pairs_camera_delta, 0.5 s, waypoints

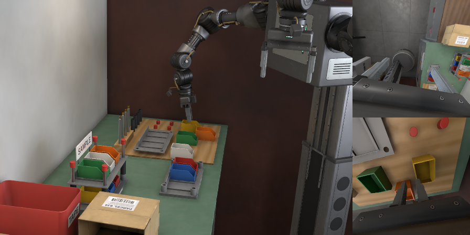R 65 4 2301, 16 94 29, 16 -31 94, 24. L 294 -114 1271, -4 94 33, -95 -14 29, 110. Base. Camera 840, 4 -94 -33

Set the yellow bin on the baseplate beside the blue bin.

R: position x=+1 y=-4 z=+16 rotation rx=+0.1 ry=+0.0 rz=-0.1 | L: position x=+0 y=+0 z=+0 rotation rx=-0.1 ry=+0.0 rz=+0.3 | base forward=+0 left=+0 turn_left=-0.1
